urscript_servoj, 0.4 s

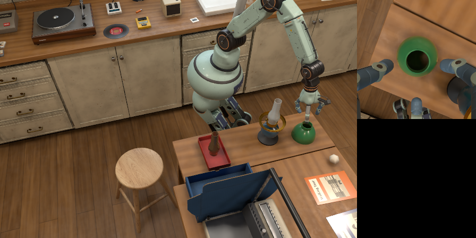R joints 23 20 107 7 32 114, 463 -201 925, 20 -8 -98, -78 -62 -11, 75, tips 0 -45 146, 40 23 147, -39 23 146. Torso joints 239. Base. Camera 459 -1423 2130, -34 57 -75, 88 48 -3
servoj([0.4013, 0.3489, 1.8692, 0.1231, 0.5566, 1.9924])
rq_move(121)
set_thumb([0.000, -0.045, 0.146])
set_index([0.040, 0.023, 0.147])
set_middle([-0.039, 0.023, 0.146])
set_torso([0.239])
set_base([0.000, 0.000, 0.0000])

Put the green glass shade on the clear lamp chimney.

servoj([0.3945, 0.5564, 1.6379, 0.0865, 0.7737, 2.0296])
rq_move(146)
set_thumb([0.000, -0.037, 0.146])
set_index([0.033, 0.019, 0.147])
set_middle([-0.033, 0.019, 0.146])
